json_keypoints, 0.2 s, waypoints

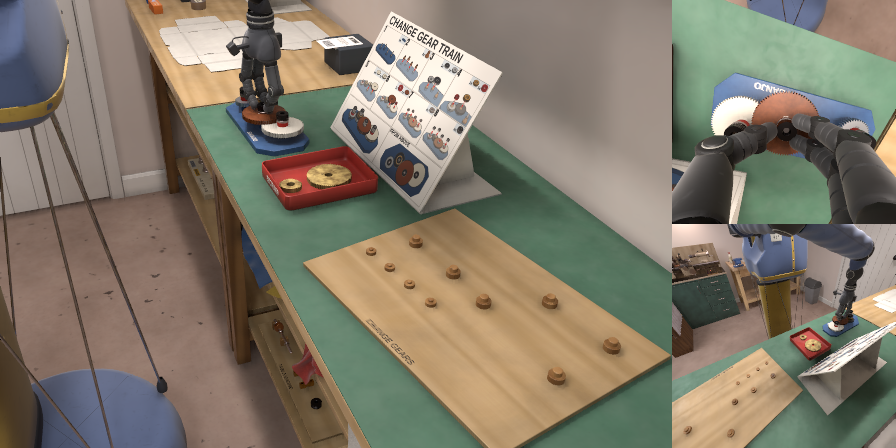R 563 205 938, -1 1 -100, -34 94 1, 17, tips 0 -20 176, 15 20 178, -15 19 178. Base. Camera 317 -1288 1571, 23 81 -54, 96 -27 1
{"arm": {"points": [563.6, 203.5, 1058.4, 569.1, 187.7, 938.2, 556.8, 222.1, 938.6], "thumb": [0.0, -19.9, 176.4], "index": [15.2, 19.7, 178.0], "middle": [-15.2, 18.6, 177.9]}, "base": [0.0, 0.0, 0.000]}

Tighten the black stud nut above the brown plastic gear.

{"arm": {"points": [561.5, 204.0, 1059.5, 559.8, 194.3, 939.4, 561.2, 216.2, 939.6], "thumb": [0.0, -9.1, 172.3], "index": [15.2, 11.9, 175.3], "middle": [-15.2, 12.2, 176.1]}}
